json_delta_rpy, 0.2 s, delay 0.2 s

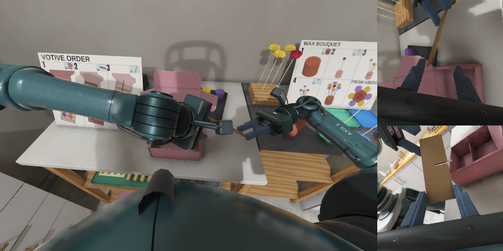R 364 -238 139, -13 96 -26, 89 -1 -46, 47. L 359 -103 203, 45 -55 -71, -56 45 -70, 50. Base. Head -9 49. Camera 106 -12 508, 65 -10 -76, -16 -99 0

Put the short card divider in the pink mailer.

{"right": {"grip": 0.37}, "left": {"position": {"x": -1.9, "y": -5.2, "z": -2.3}, "rotation": {"roll": 0.0, "pitch": -1.1, "yaw": -0.1}}}
